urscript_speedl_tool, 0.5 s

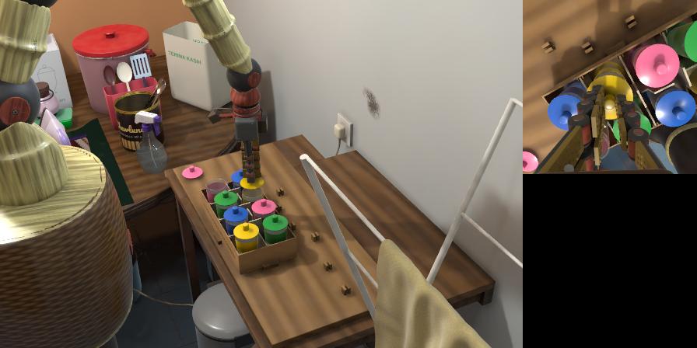R -74 918 1371, 0 100 0, -7 0 -100, 13. Base. Camera 1085, -3 56 83, 100 5 0

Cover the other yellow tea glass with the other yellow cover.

speedl(in_tool([0.001, 0.001, 0.049, 0.00, 0.00, 0.00]), a=5)
rq_move(239)
set_base([0.000, 0.000, 0.000])
